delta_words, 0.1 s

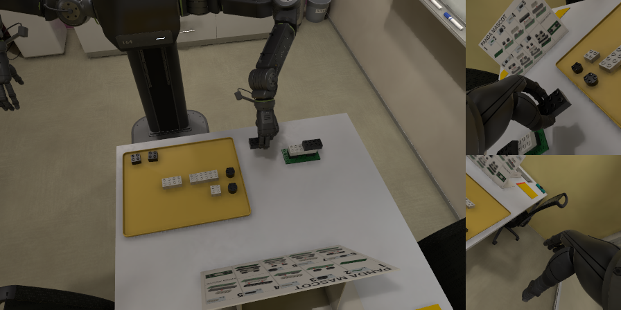R -595 651 670, 0 100 0, 20 0 -98, 81, tips 13 -10 103, 18 89 104, 3 90 105, -11 90 102, -24 88 86. L 103 845 660, 0 100 1, -18 -1 98, 27, tips 13 -19 104, 20 -59 105, 6 -59 105, -8 -36 47, -18 -35 43. Base. Camera 1709, 1 81 58, 100 -1 0

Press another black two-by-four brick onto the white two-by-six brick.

R tipaway 0t500500500i500500500r500500500 L right 71 up 1 away 12 tipaway 0 close 15t501486497i499506499m500507498r500501500l500500500 B500500500
